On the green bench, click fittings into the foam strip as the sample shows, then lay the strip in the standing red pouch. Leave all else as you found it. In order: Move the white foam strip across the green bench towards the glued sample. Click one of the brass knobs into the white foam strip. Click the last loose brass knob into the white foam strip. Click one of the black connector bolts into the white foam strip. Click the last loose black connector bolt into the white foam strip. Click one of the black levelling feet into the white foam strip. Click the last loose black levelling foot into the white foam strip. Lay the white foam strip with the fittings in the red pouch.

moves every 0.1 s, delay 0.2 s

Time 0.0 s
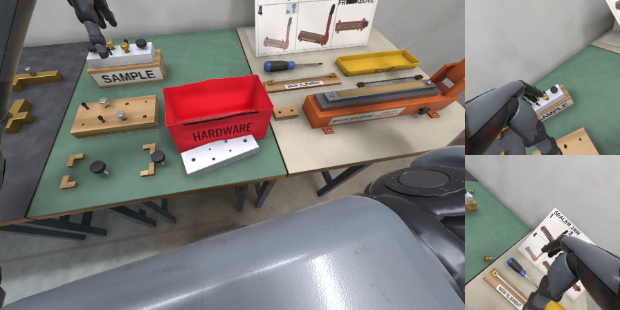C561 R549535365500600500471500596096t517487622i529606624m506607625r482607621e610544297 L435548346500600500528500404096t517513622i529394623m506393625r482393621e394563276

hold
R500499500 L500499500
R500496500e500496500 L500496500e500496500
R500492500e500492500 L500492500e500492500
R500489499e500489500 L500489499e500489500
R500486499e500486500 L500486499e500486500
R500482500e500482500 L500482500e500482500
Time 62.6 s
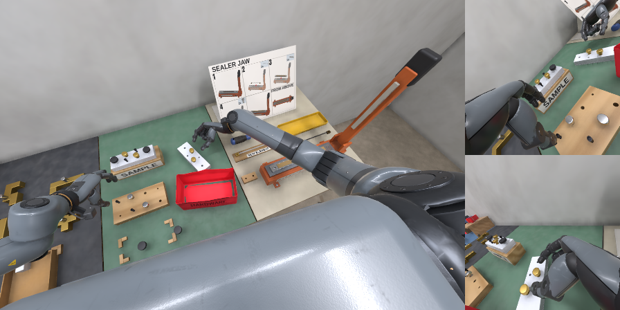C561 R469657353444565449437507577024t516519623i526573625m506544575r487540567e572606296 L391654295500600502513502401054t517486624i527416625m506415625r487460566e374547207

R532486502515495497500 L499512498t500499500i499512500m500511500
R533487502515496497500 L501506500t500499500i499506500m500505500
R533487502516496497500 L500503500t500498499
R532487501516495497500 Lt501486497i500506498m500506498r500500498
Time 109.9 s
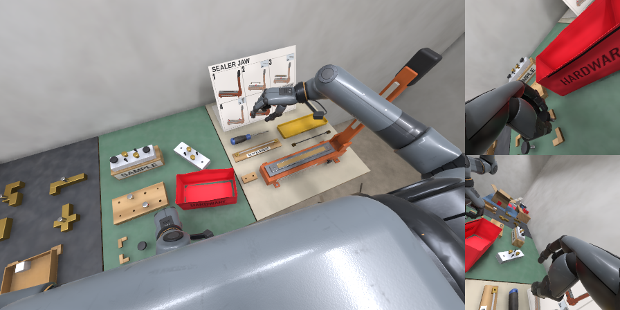C561 R524622358460591505409459511024t516519623i526573625m506544575r487540567e611582280 L448656274482598490545500411020t517472624i525435624m506435625r487460560e385592224

L487483516500504500500i500505499e491485496
L492487512500504500500i500504499r500499499e502502477
L493487511500504500500r500499499e515520454
L490486513501504500500t501487497i500505499m500508497r500499499e526527448
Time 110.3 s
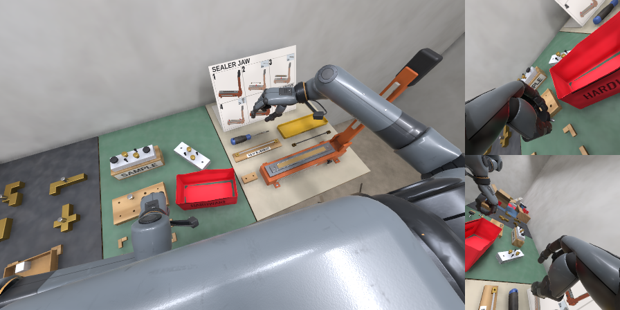C561 R524622357460591504409459511024t516519623i526573625m506544575r487540567e611582280 L442646282481598492537499407020t517472624i525435624m506435625r487459557e382586220

R500499499 L488481523501506501500t501485496i500506499m500509497r500498499e528527462
L490478534501508501500t501484495i499507498m500510496e522524490
L503485542500509501500e516524521
L518493545500509501500e514524541
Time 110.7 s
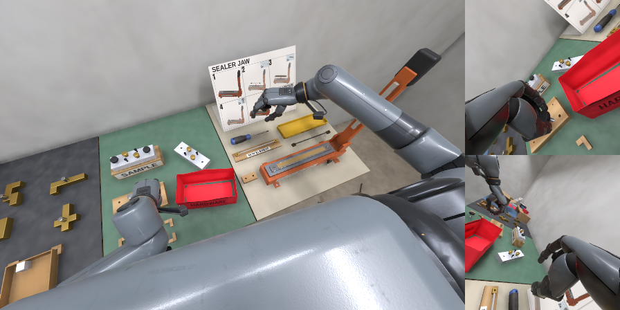C560 R524622358460591505409459510024t516519623i526573625m506544575r487540567e611582281 L438639292481598494529500404020t517471624i525435624m506436625r486457556e392597207

L527498545501508500500e515521548
L530500542501508500500e517516547
L531499541501508500500e518511545
L531499541501508499500e519508544
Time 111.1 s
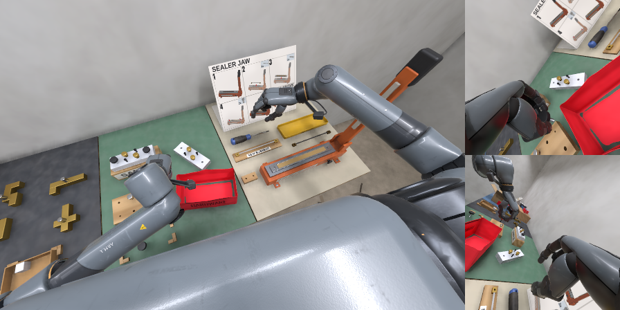C561 R524622357460591505409459511024t516519623i526573625m506544575r487540567e611582280 L450637313479598497514500401019t517471623i525435624m506436625r486457556e399606226

L529501541500508499500e519505542
L528503540500507500500e519501538
L525509535501506500500e517499531
L520516528501506499500
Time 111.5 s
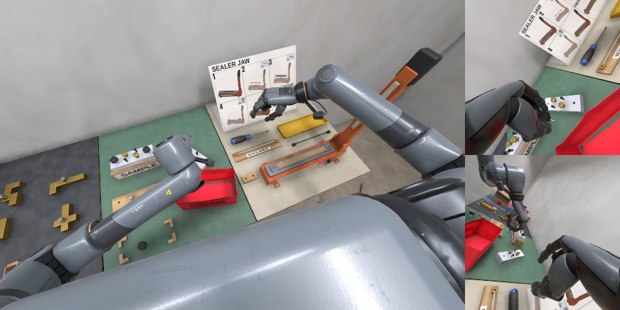C561 R524622357460591505409459511024t516519623i526573625m506544575r487540567e611582280 L461637329478598498504499400019t517471623i525435624m506436625r486457556e408608245

L513522518
L507525509501502499500
L503526504
L501525501
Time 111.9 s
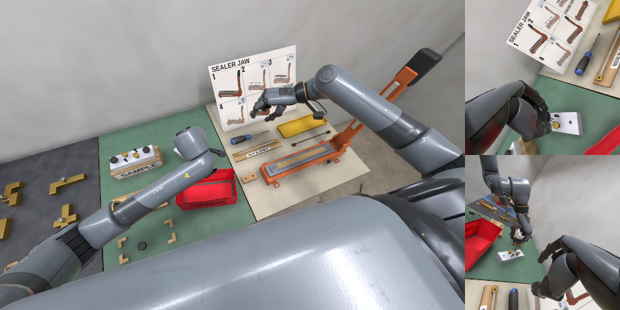C561 R524622357460591505409459511024t516519623i526573625m506544575r487540567e611582280 L468646339479598500498499400019t517471623i525435624m506436625r486457556e413609251

L500524499t502486497i500505499m500509496
L499522499t502489498i500503500m500508497
L500518499
L500513499t501488497i500504499
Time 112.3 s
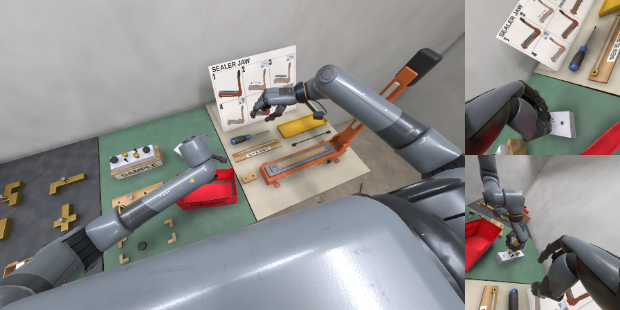C561 R524622357460591505409459511024t516519623i526573625m506544575r487540567e611582280 L468657339479598500498500400020t517472624i525435624m506436624r486457556e414610249

L500508500
L499504500
hold
hold
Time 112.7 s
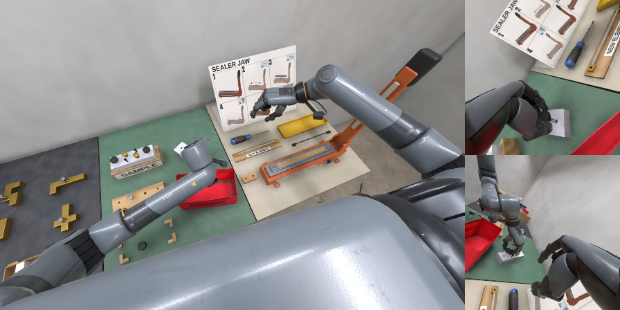C561 R524622358460591505409459511024t516519623i526573625m506544575r487540567e611582280 L468661339479598500498500400020t518472624i525435625m506436625r486457556e415611249

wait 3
L501499500
hold
L501500500
L500502500t499488497
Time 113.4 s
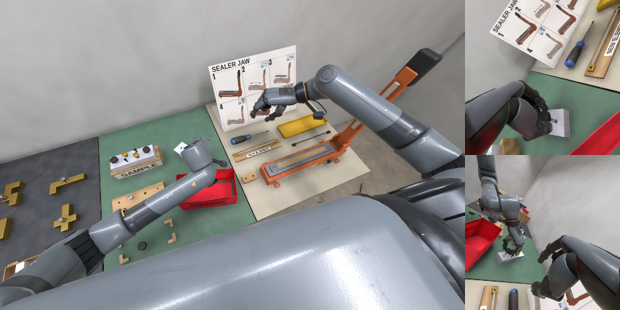C561 R524622358460591505409459511024t516519623i526573625m506544575r487540567e611582280 L468661339479598501498500400020t518472624i525435625m506436625r486457556e415611249

L500502500
L500501500
hold
hold
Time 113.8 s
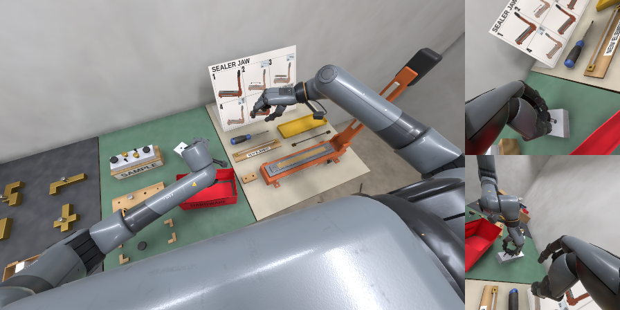C561 R524622358460591505409459511024t516519623i526573625m506544575r487540567e611582280 L468661339479598501498500400020t516472624i525435624m506436625r486457556e415611249

Lt501487497
hold
Lm500509496
Lt501487496i500505498
Lt501486496
Li500505499
L500501500t501485496
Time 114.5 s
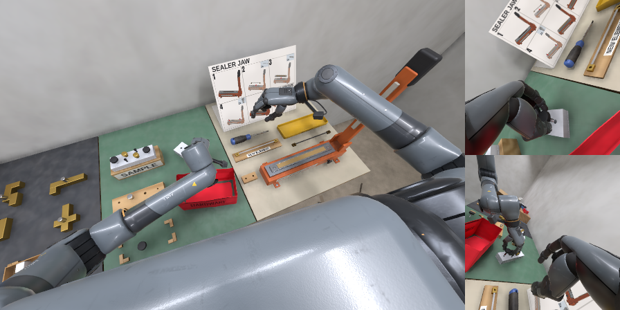C561 R524622358460591505409459511024t516519623i526573625m506544575r487540567e611582280 L468661339479598501498500400020t516472624i525435624m506436624r486457556e415611249

L500503500
L501504499
L500506499
L500506500
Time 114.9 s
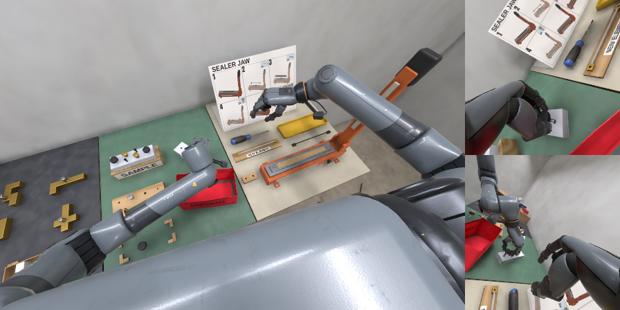C561 R524622358460591505409459511024t516519623i526573625m506544575r487540567e611582280 L469663339479598501498500400020t516472624i525435624m506436624r486457556e415611248

L500504500
hold
hold
hold
